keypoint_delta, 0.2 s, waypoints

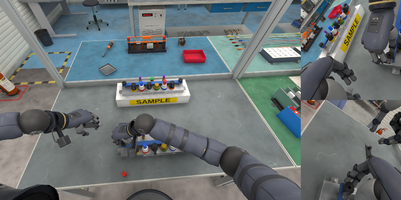R -124 624 247, 0 100 0, -97 0 23, 15, tips 15 30 124, 24 61 125, 5 61 125, -11 43 56, -22 42 51. L -254 542 272, 0 100 0, -62 0 -79, 25, tips 15 -27 125, 23 -67 125, 6 -67 125, -10 -40 66, -21 -39 59. Base. Camera 694, 0 78 63, 100 0 0

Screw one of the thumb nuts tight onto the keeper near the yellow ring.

R500501500481500495518500505t504527489i498485495m500487494r500500500l501499501 L500500500503499503498499496t501500500i500500500m500500500r500500500l499500499 B500500500
